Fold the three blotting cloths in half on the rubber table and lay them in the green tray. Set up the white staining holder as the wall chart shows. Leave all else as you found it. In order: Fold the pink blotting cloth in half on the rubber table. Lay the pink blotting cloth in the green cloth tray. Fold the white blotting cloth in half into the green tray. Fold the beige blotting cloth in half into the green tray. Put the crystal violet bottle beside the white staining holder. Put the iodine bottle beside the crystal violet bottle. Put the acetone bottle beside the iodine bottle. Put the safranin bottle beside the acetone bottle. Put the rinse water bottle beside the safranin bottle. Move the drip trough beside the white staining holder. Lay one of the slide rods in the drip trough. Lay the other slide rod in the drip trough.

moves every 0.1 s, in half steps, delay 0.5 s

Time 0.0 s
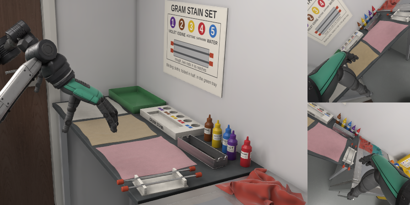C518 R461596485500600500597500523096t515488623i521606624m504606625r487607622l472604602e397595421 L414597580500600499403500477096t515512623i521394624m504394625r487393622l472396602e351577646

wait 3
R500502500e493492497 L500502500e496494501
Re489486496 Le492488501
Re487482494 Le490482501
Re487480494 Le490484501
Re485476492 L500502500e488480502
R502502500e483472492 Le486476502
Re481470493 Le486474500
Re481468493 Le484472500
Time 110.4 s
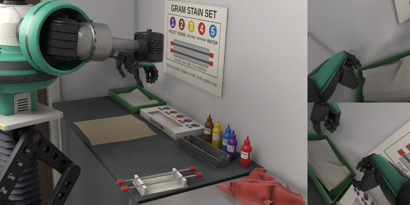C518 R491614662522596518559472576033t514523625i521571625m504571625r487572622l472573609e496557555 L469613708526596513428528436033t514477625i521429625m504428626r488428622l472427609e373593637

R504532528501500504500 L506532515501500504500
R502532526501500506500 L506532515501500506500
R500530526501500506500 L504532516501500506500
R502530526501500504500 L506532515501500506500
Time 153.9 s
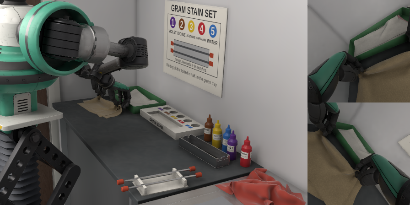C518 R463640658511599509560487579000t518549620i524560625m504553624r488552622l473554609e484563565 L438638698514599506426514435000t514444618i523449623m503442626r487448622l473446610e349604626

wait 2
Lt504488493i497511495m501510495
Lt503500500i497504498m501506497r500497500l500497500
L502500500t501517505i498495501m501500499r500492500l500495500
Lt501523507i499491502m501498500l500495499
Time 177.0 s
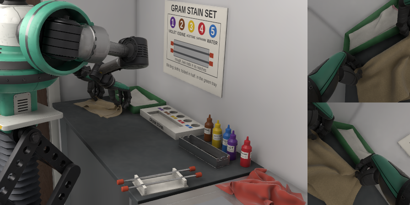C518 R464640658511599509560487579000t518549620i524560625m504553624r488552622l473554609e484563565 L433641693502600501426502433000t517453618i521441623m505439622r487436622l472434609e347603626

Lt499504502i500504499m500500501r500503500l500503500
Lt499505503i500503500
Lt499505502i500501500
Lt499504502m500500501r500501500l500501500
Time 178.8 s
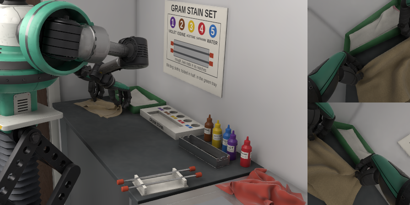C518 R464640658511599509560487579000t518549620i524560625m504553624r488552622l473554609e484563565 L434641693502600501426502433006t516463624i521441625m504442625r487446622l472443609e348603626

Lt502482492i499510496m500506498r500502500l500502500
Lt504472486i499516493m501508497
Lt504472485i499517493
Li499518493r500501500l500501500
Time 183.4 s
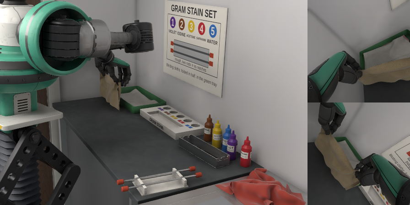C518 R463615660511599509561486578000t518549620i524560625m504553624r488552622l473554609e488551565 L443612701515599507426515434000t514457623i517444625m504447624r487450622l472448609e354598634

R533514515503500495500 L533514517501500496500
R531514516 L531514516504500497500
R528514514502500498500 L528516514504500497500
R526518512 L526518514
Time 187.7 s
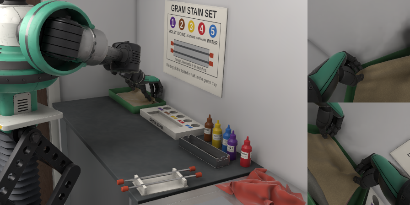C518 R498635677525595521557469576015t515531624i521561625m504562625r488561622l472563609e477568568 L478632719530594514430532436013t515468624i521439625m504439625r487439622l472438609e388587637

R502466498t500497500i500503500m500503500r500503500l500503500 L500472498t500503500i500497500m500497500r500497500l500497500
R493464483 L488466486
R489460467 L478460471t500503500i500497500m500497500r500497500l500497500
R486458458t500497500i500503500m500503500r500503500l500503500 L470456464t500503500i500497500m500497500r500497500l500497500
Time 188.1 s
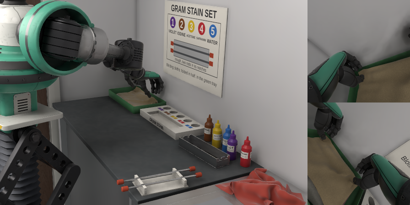C518 R498629677525595521557468576018t515530624i521563625m504563625r488564622l472566609e480565567 L478628719530594515430532436018t515470624i521437625m504437625r487436622l473434609e387587637

R483458456 L472454462t501503500i500497500m500497500r500497500
R483460456t500495500i500504500m500504500r500504500l500504500 L470456464t501504500i500496500m500496500r500496500l500496500
R484464460 L473460466
R490476473 L483474478l500498500
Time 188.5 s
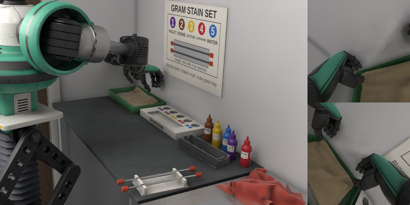C518 R497621674525595521557468576024t515527624i521566625m504566625r488567622l472569609e487560564 L475621716530594515430532436024t514473624i521433625m504433625r487433622l473431609e382590637

Rm500501500
hold
hold
hold
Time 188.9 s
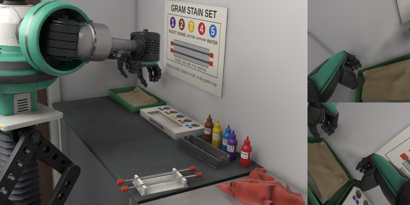C518 R494613666525595521557468576032t515523624i521570625m504570625r487571622l472573609e495556557 L469612709530594515430533437033t515477624i521429625m504429625r487428622l473426609e374595635

hold
R498500498
hold
R498500500
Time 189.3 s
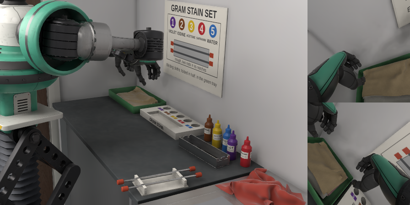C518 R494612664525595521557468576034t515522624i521571625m504571625r487571622l472573609e496555556 L469610707530594515430532437034t515477624i521428625m504428625r487428622l473426609e373596635

hold
hold
hold
R497496496505504509500 L490494489500506500500
R495496495511506521500 L483492478500512502500
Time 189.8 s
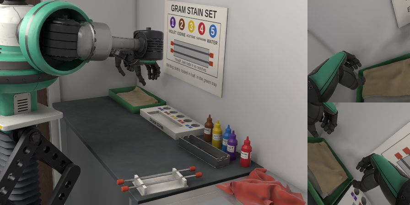C518 R494612664525595521557469576034t515522624i521571625m504571625r487571622l472573609e496555556 L469610707530594515430532437034t515477624i521428625m504428625r487428622l473426609e373595635

R495494491516508526500 L478492473502514502500
R496494488516508528500 L478490473502516502500
R496494488514510528500 L478490473503516504500
R496494488514510528500 L478490473501516504500
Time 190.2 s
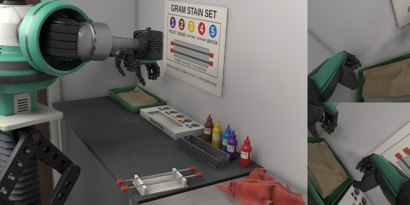C518 R493612664524595521558469576034t515522624i521571625m504571625r487571622l472573609e496555556 L469610707530594514429532437034t515477624i521428625m504428625r487428622l473426609e373595635

R494492489514510528500 L480494473501516504500
R494494487512510529500 L478492473500516502500
R496492486512510529500 L478492473500516502500
R496492484512510529500 L478490473503516504500
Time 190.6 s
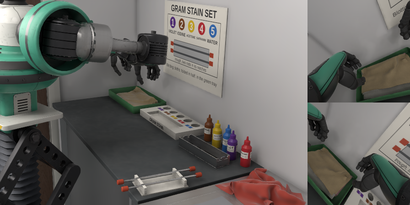C518 R492611663508595530567473569034t515522624i521571625m504571625r487571622l472573609e499557552 L464609702530594513423532445034t515477624i521428625m504428625r487428622l473426609e368597635

R494490485510510529500 L480492473503516504500
R494490485510512529500 L478492475501514504500
R496490484510512529500 L478492475500514502500
R496492484510512529500 L480492475500514502500
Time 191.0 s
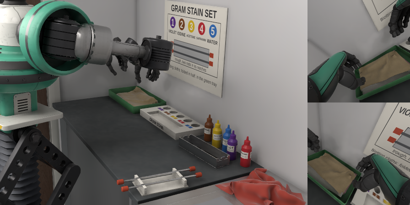C518 R490609660489591540578483560034t515522624i521571625m504571625r487571622l472573609e502561545 L459607695529595510416531456034t515477624i521428625m504428625r487428622l473426609e360597635

R495490482509512531500 L487494480500512502500
R495488482509512531500 L492496487500508502500
R495488482509512531500 L495498491500506502500
R495488482509512531500 L495498491500506500500
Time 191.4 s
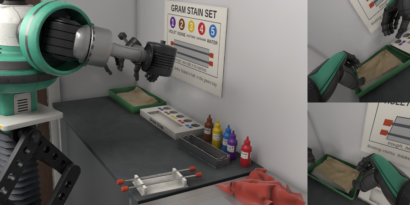C518 R488607658475584548585495552034t515522624i521571625m504571625r487571622l472573609e504563540 L455605690528596509411529466034t515477624i521428625m504428625r487428622l473426609e355597635

R495488480509514531500 L495498491498506500500
R495488480507514531500 L494498489498508500500
R495486480507514533500 L492498487500508502500
R495486480507514533500 L492498487500508502500
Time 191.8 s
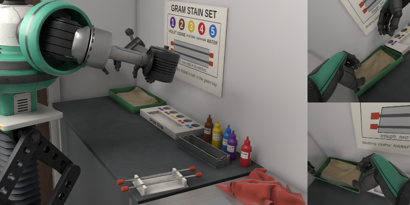C518 R487605655464575555589509545034t515522624i521571625m504571625r487571622l472573609e506565535 L453604687527596508409529471034t515477624i521428625m504428625r487428622l473426609e352597635

R495486480507514531500 L492498485500510500500
R497486480507514531500 L492498485500510500500
R495486479505514534500 L492498485498510502500
R497486478505514534500 L492498485498510502500
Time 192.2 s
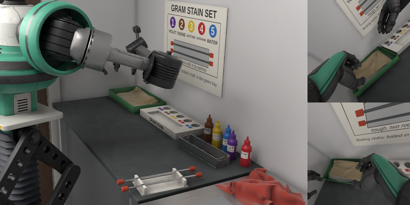C518 R486602651454562563589527537034t515522624i521571625m504571625r487571622l472573609e507568530 L452604684527596506407528476034t515477624i521428625m504428625r487428622l473426609e351596635

R497486478505514534500 L492498485500508500500
R497486478505514534500 L492498485500508500500
R495484479503514534500 L492498485500510502500
R495484479503514536500 L492498487498510502500
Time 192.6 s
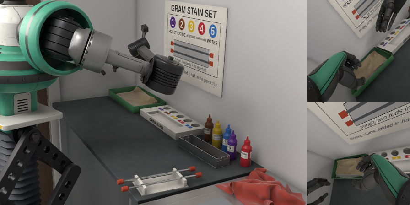C518 R485598647448547571584546530034t515522624i521571625m504571625r487571622l472573609e508570524 L450604681527596505405527482034t515477624i521428625m504428625r487428622l473426609e349596635

R497484478503514536500 L492498487498508502500
R497484478503514534500 L494498489500506500500
R497484478503514534500 L494498489500508500500
R497486476501514536500 L494498489500508500500
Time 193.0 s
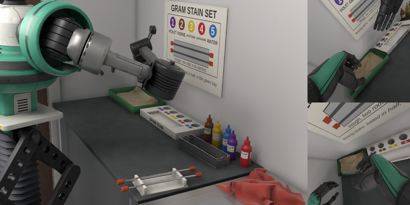C518 R484594643447530579571567522034t515522624i521571625m504571625r487571622l472573609e508572517 L448604678526596503404526489034t515477624i521428625m504428625r487428622l473426609e347596635

R497484476501514536500 L495498491
R497486478501514534500 L495498493500504502500
R496490486501508522500 L497498496
R499496496
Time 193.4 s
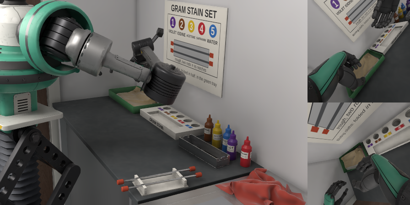C518 R483591639449517584557581518034t515522624i521571625m504571625r487571622l472573609e508573512 L447604675526597501404526494034t515477624i521428625m504428625r487428622l473426609e346596635

hold
L500500500
hold
R498498498
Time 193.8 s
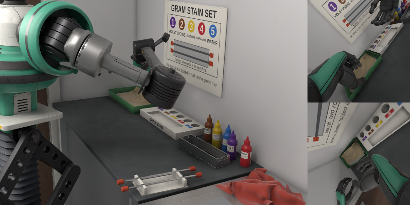C518 R483587634456504590536592513034t515522624i521571625m504571625r487571622l472573609e507575506 L446603674525597500403525498034t515477624i521428625m504428625r487428622l473426609e345595635

R494494499503500506500
R486490498504498514500
R479484497507496521500
R475476496508496527500
R471468496511496535500
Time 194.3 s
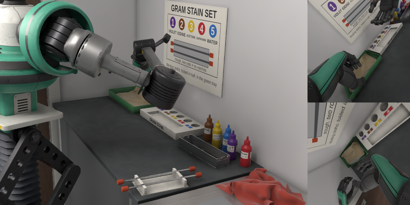C518 R483587635456504590535593513034t515522624i521571625m504571625r487571622l472573609e507575506 L446603674525597500403525498034t515477624i521428625m504428625r487428622l473426609e345595635

R471460494514496540500e498502486
R473452492517496548500e497500482
R478444489518498554500e497500480
R486436488519502560500e495504480
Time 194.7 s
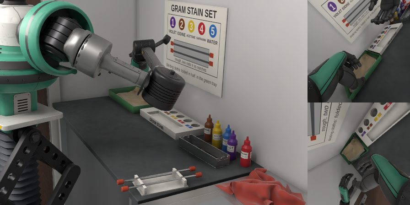C518 R480584634454495589525595517034t515522624i521571625m504571625r487571622l472573609e507576505 L446603674525597500403525498034t515477624i521428625m504428625r487428622l473426609e345595635

R500430488517506564500e495506479
R516430488518510568500e495504479
R530432485517514572500e495504477
R546440483515518575500e492506475
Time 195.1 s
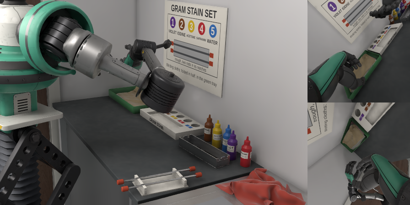C518 R474575633458473586494596527034t515522624i521571625m504571625r487571622l472573609e506576502 L446603674525597500403525498034t515477624i521428625m504428625r487428622l473426609e345595635

R560450483511522577500e492506475
R572466483507526578500e491506477
R582484482503528578500e490506475
R586504479497530577500e490504475
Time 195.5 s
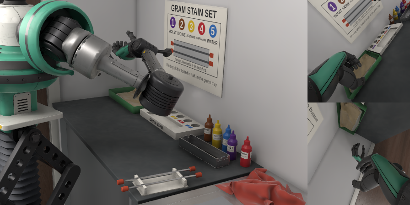C518 R476559630482447583454579540034t515522624i521571625m504571625r487571622l472573609e505576497 L446603674525597500403525498034t515477624i521428625m504428625r487428622l473426609e345595635

R583526476491532576500e493502477
R577546475484532573500e493502477
R566562470482532571500e491502479
R554572468477530566500e493498479
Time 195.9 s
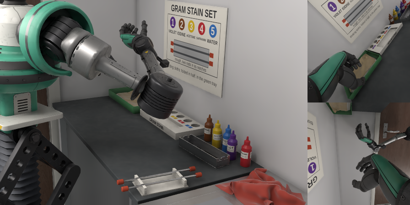C518 R491550627528445579428542555034t515522624i521571625m504571625r487571622l472573609e504577492 L446603674525597500403525498034t515477624i521428625m504428625r487428622l473426609e345595635

R537582464473526563500e493498481
R523584462470522559500e495496482
R508584460470520555500e495496482
R498578460471516549500e496496486
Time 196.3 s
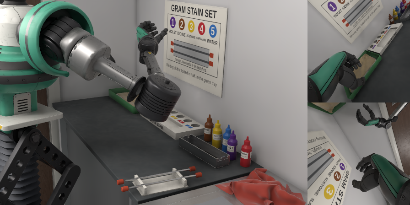C518 R508556622563471572428511568034t515522624i521571625m504571625r487571622l472573609e503577488 L446603673525597500403525498034t515477624i521428625m504428625r487428622l473426609e345595635

R488572459470512545500e496496486
R484562460471510539500e496496488
R481552464474508532500e497496492
R480544471479506525500e499496494
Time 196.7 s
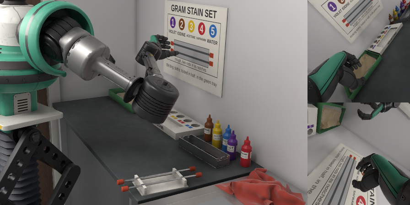C518 R518577613579522557443495582034t515522624i521571625m504571625r487571622l472573609e501576483 L446603674525597500403525498034t515477624i521428625m504428625r487428622l473426609e345595635

R482534474483504521500e499498494
R485524480486502516500
R492512489491502509500
R497504496
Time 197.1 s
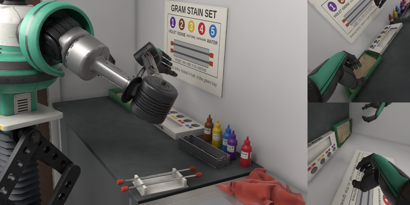C518 R515593604572555542452496588034t515522624i521571625m504571625r487571622l472573609e500575480 L446603674525597500403525498034t515477624i521428625m504428625r487428622l473426609e345595635

hold
hold
Ri500501501
Rt500494501i499508502m500493497r500497498
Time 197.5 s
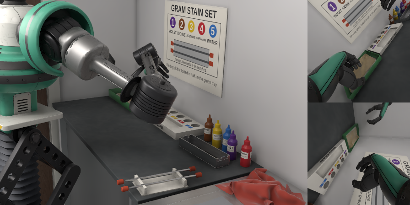C518 R511600598565569533454500589034t515522624i521571625m504571625r487571622l472573609e500574479 L446603674525597500403525498034t515477624i521428625m504428625r487428622l473426609e345595635

Rt500482502i497520502m501482483r501482489l503490497
Rt500473500i495527499m502474464r502471470l505474485
Rt500473497i495525496m502481457r502474455l507466464
Rm501492470r502489459l505478459
Rt501492498m501498489r501498480l502493471
Rm500500495
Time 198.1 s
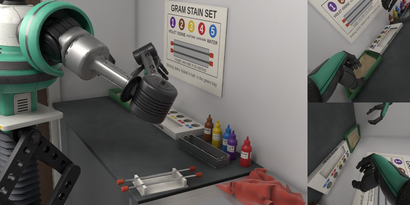C518 R511600598564570532455500589041t514515626i520581627m504562619r488565618l473571609e500575479 L446603674525597500403525498034t515477624i521428625m504428625r487428622l473426609e345595635

Rr500500498l500500496
Rm500501498r500500498
Rr500500498l500500498
Rr500500498
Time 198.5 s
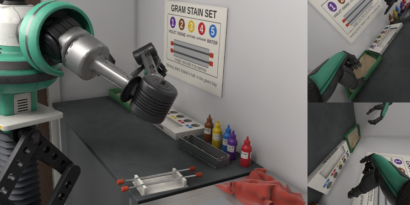C518 R511600598564570532455500589070t515489623i515605624m506543577r490540570l479538566e500575479 L446603674525597500403525498034t515477624i521428625m504428625r487428622l473426609e345595635

hold
Rl500501499
hold
hold
Rl500500499
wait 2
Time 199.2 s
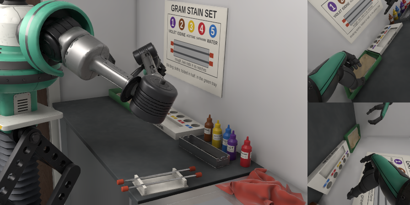C518 R511600598564570532455500589072t515488623i515606624m506544575r490540566l479539559e500575479 L446603674525597500403525498034t515477624i521428625m504428625r487428622l473426609e345595635

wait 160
R518508487499500504500t500501500i500495501
R539518476497498508500t500506501i500493502
R550522470496498511500t499507502i500492502
R550522470495498509500t499509503i500487502m500500499r500501499l500500499
R550522470495500509500t500503500i500498500m500499500l501500500
R551522472495500509500t500506499i500496499m500499500l500500501
R551522472495500509500t500507499i500493499l500500501
R550522468495498509500t500510500i500490500
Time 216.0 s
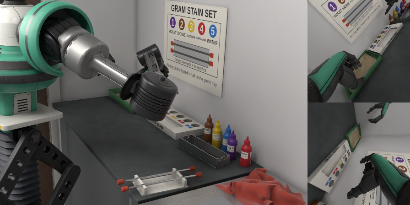C518 R516603595561572532454500589065t516492624i515600625m506544575r490540566l479539559e501569475 L446603674525597500403525498034t515477624i521428625m504428625r487428622l473426609e345595635

R548518453497498507500t500510500i500495500m500501500r500500501
R547512437499500504500t500506500i500495500
R546508429499502504500t500508500i500496500
R546506429t500505500i500495500
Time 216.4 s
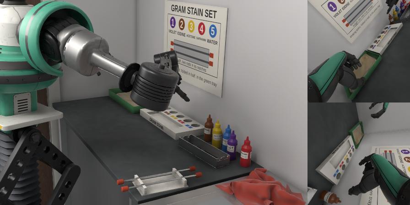C518 R525607590557577529454500589055t515498625i515593626m506543574r490541566l479539559e501564472 L446603674525597500403525498034t515477624i521428625m504428625r487428622l473426609e345595635

R546508429496500503500t500503500i500495500
R548508428496500503500t500504500i500495500
R548508426497500505500t500508500i500495500
R546506429t500504500i500495500
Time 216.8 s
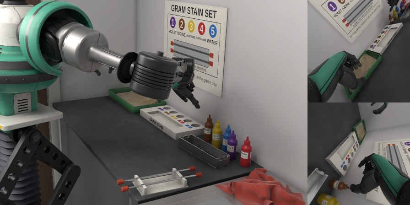C518 R536611578553580528453500588038t515510625i515583625m506544574r490541566l479539560e499551466 L446603674525597500403525498034t515477624i521428625m504428625r487428622l473426609e345595635

R535506446t500504500i500495500
R523508464t500504499i500495499r500500499l500500499
R520510471t501513497i501487497m500500497r500500497l500500498
R524510468t500501500i500499500m500499500r499500500l501500500
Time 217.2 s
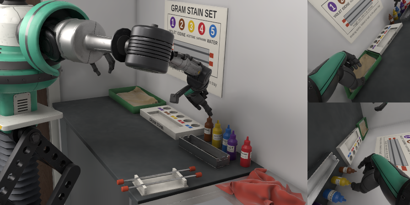C518 R546613563551582527453500588029t515516625i515577626m506544574r490541566l479539560e497538462 L446603674525597500403525498034t515477624i521428625m504428625r487428622l473426609e345595635

R525510466t500502500i500497500m500500499r499500500l501500500
R525510466t499495501i499505501m500500502r500500501l500500501
R522510469r500500501
R517508475
